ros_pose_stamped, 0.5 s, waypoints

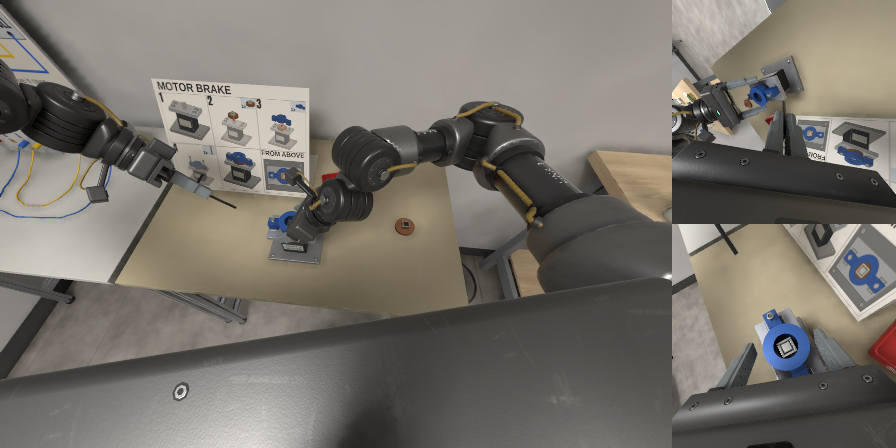R 425 55 979, 34 55 -77, 85 -52 0, 80. L 465 216 1078, -9 -60 -80, 74 49 -45, 5. Base. Head -8 59. Camera 117 -9 1467, 51 -8 -86, -15 -99 0
right_pose: {position: {x: 0.4251, y: 0.0546, z: 0.9789}, orientation: {x: -0.820, y: -0.459, z: -0.299, w: 0.168}}
right_gripper: {position: 0.0802}
left_pose: {position: {x: 0.4654, y: 0.2159, z: 1.0781}, orientation: {x: 0.401, y: 0.859, z: -0.306, w: 0.089}}
left_gripper: {position: 0.0046}
base: {forward: 0.0000, left: 0.0000, turn_left: 0.000}
head: {pan: -0.146, tilt: 1.030}

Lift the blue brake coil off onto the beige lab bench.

right_pose: {position: {x: 0.4261, y: 0.0514, z: 0.9786}, orientation: {x: -0.820, y: -0.459, z: -0.299, w: 0.168}}
left_pose: {position: {x: 0.4653, y: 0.2140, z: 1.0779}, orientation: {x: 0.399, y: 0.860, z: -0.305, w: 0.087}}
left_gripper: {position: 0.0000}
